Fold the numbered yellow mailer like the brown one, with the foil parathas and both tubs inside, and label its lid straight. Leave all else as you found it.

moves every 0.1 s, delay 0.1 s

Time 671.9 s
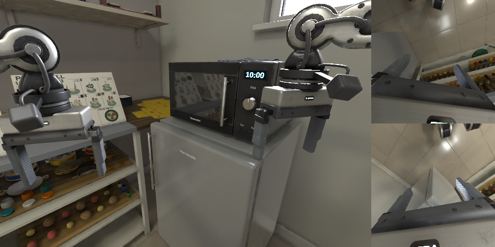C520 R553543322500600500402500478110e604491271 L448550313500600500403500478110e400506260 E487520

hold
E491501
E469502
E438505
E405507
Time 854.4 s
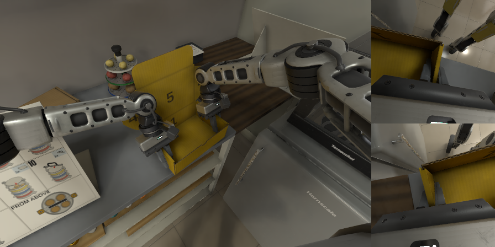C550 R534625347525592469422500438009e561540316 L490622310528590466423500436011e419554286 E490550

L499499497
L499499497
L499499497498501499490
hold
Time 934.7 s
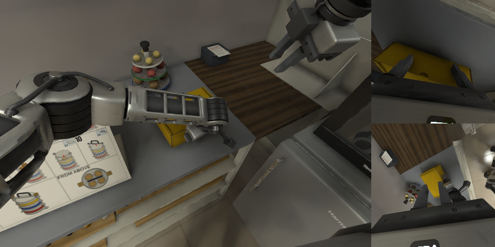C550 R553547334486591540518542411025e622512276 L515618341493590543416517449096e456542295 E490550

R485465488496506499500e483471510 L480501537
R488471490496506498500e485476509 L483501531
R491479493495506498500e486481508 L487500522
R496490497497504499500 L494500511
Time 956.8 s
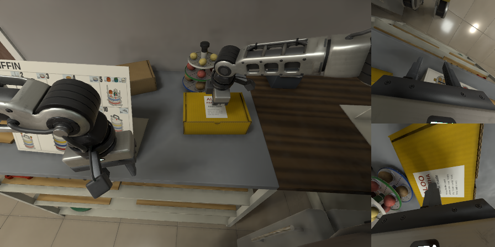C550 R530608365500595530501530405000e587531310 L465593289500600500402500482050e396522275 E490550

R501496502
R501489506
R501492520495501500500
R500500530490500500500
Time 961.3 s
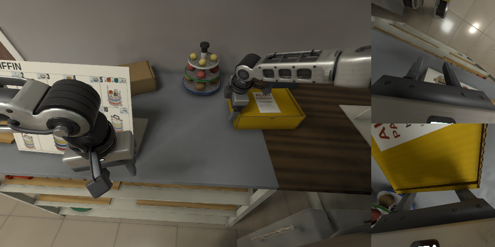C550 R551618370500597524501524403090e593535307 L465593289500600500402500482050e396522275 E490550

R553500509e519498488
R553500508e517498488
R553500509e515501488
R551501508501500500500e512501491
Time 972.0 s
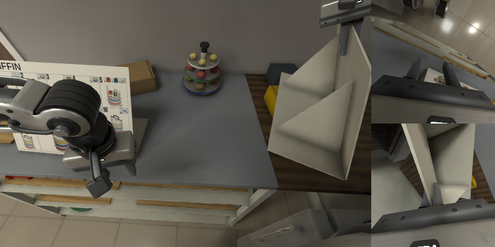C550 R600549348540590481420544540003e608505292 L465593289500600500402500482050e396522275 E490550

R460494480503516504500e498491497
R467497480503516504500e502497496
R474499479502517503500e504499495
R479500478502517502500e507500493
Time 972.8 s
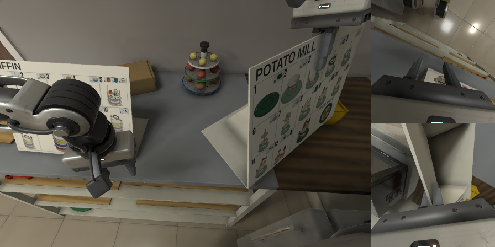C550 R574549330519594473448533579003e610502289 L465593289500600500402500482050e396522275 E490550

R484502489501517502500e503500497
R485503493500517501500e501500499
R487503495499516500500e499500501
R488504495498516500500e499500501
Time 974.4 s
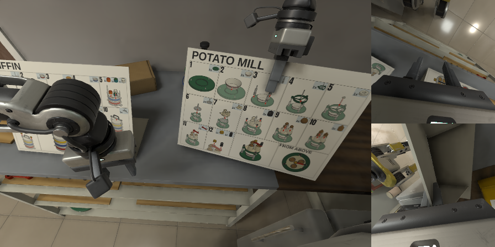C550 R555564330490593464528538588003e606506294 L465593289500600500402500482050e396522275 E490550

R500497500
R500497500499500501500
R490498501499499501500
R472500503498496501500
R461502507497495501500
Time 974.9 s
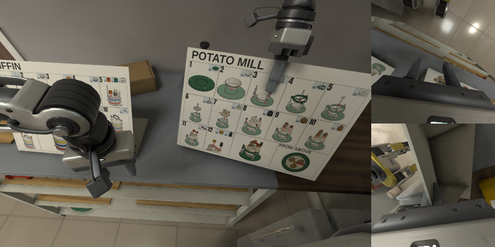C550 R553564330490592463527538588003e605506295 L465593289500600500402500482050e396522275 E490550

R461503511497495501500
R469504515497495501500
R475504517497495501500
R480506523497496501500
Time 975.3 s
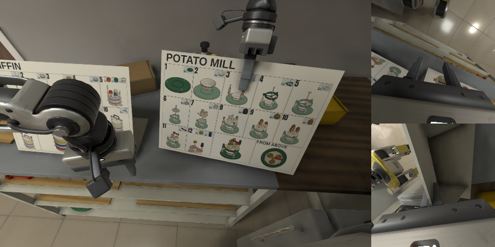C550 R538566335492590458519543588003e591506305 L465593289500600500402500482050e396522275 E490550

R483507530496497501500
R487509534496497501500
R493510533497497501500
R498511529497498501500
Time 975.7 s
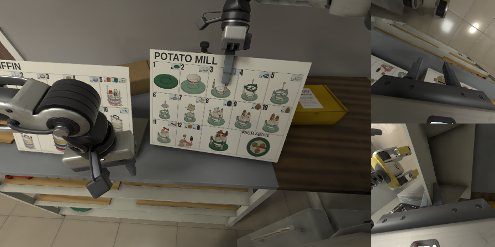C550 R530570347493588453513548587003e574513313 L465593288500600500402500482050e396522275 E490550

R500510522
R501509514498500500500
R502506506
R501504500
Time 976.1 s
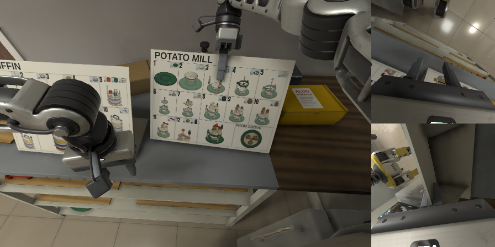C550 R529575357493586450511550586003e557522316 L465593288500600500402500482050e396522275 E490550

R501501499
hold
hold
R500499500500500500500
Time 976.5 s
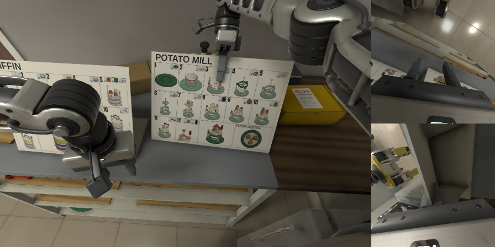C550 R529576357494587450512550586003e555523316 L465593289500600500402500482050e396522275 E490550

hold
hold
hold
R500498500
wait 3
R500500500500500500533
hold
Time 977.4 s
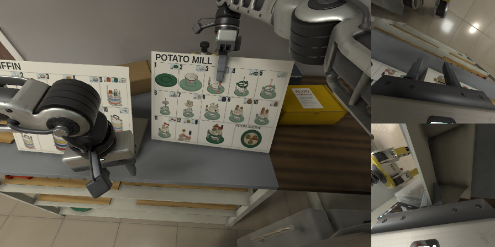C550 R529576357494587450512550586003e555523316 L465593289500600500402500482050e396522275 E490550

hold
hold
R500500499500500500534
R501499499
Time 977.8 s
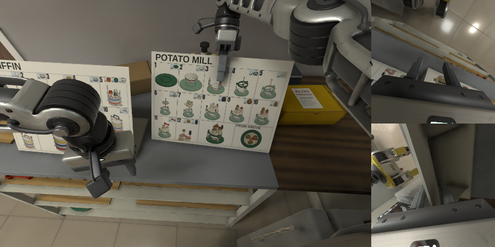C550 R529576357494587450512550586050e555523316 L465593289500600500402500482050e396522275 E490550

R503496499499500500510
R511485500
R519472501500500500488
R521471503
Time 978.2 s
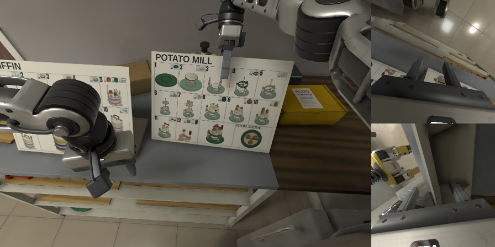C550 R533572357494586450512551585075e557522316 L465593289500600500402500482050e396522275 E490550

R517480504
R514486504501500500500e499488499
R513486504e496485497
R515485504502500500470e493485499
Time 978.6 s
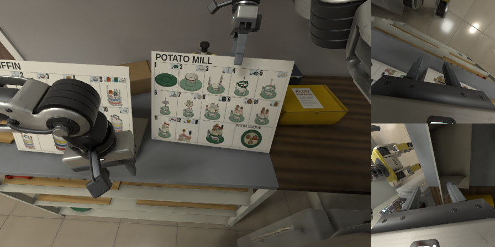C550 R540563359494587451512550586063e559516316 L465593289500600500402500482050e396522275 E490550

R520482504504500500500
R528478502505500499495
R527481494506500499500e539468487
R517491485506500499500e546469484
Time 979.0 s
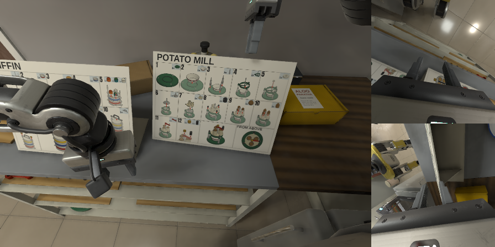C550 R550555360494590456512544589030e562507314 L465593289500600500402500482050e396522275 E490550

R509496481505500499500e543476481
R507498479505500499503e539484481
R506499473506500499500e544490477
R506500464507500499504e551497473
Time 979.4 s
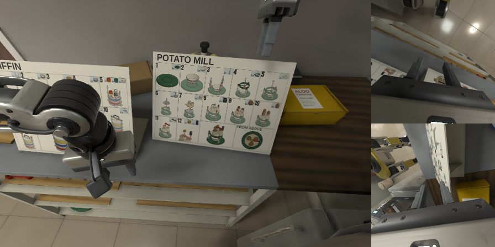C550 R554553352496593464513536592033e581497306 L465593289500600500402500482050e396522275 E490550

R506500460507499499500e549503472
R505501461507498499510e542507473
R505503464508494500500e535507474
R505504466508490500509e530507475
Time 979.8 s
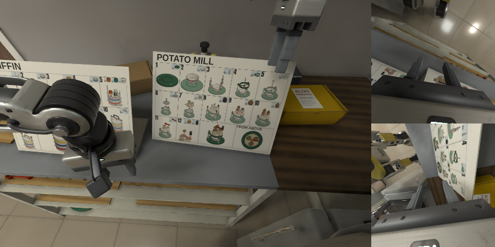C550 R557553335497597475511525596047e602497294 L465593289500600500402500482050e396522275 E490550

R505503468509488500500e526508476
R504503470509487500509e523509477
R503502471509487501500e521511478
R502501472508487500505e519510479
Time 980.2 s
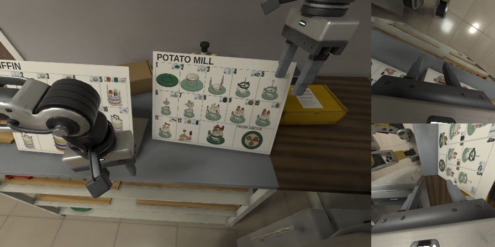C550 R559555322500599490493510599065e614500283 L465593289500600500402500482050e396522275 E490550

R501501477507490500500
R499501484505492500500
R499500492503495500500
R500500497
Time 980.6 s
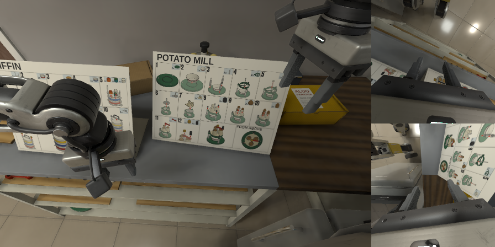C550 R559555313500600500479500598070e620505276 L465593289500600500402500482050e396522275 E490550

hold
hold
hold
hold
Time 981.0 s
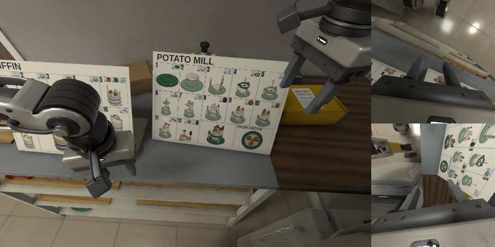C550 R559555313501600500478500598070e621505275 L465593289500600500402500482050e396522275 E490550

hold
hold
hold
hold
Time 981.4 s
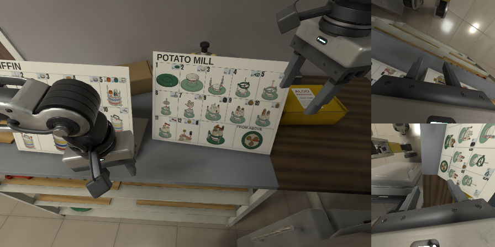C550 R559555313501600500478500598070e620505276 L465593289500600500402500482050e396522275 E490550

done
